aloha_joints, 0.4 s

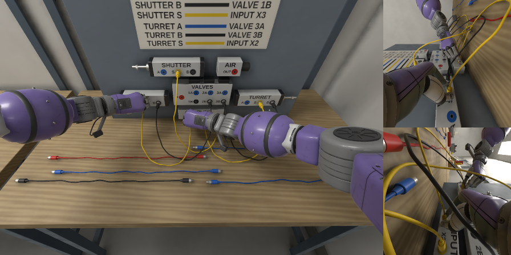R joints 92 21 -100 58 43 10 -25, 696 4 52, 83 15 -54, -4 98 20, 2, tips 17 35 124, 16 60 126, 7 45 63, -10 43 56. L joints 107 43 -114 67 28 24 -1, 698 183 123, 83 -12 -55, 2 98 -20, 1, tips 17 -36 124, 17 -60 127, 7 -45 63, -10 -44 56. Torso joints 441. Base. Head 0 45. Camera 163 0 527, 71 0 -70, 0 -100 0
[1.863, 0.751, -1.986, 1.168, 0.497, 0.413, -0.011, 0.02, 0.017, -0.036, 0.124, 0.017, -0.060, 0.127, 0.007, -0.045, 0.063, -0.010, -0.044, 0.056, 1.602, 0.361, -1.747, 1.008, 0.754, 0.183, -0.428, 0.02, 0.017, 0.035, 0.124, 0.016, 0.060, 0.126, 0.007, 0.045, 0.063, -0.010, 0.043, 0.056, 0.441, 0.000, 0.000, 0.000, 0.000, 0.780]

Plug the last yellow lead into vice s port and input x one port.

[1.867, 0.867, -1.930, 1.370, 0.505, 0.284, -0.064, 0.10, 0.016, -0.029, 0.124, 0.016, -0.066, 0.126, 0.007, -0.045, 0.065, -0.010, -0.043, 0.058, 1.458, 0.467, -1.461, 1.250, 0.709, -0.043, -0.583, 0.09, 0.017, 0.030, 0.124, 0.016, 0.065, 0.126, 0.007, 0.045, 0.065, -0.010, 0.042, 0.058, 0.441, 0.000, 0.000, 0.000, 0.000, 0.780]
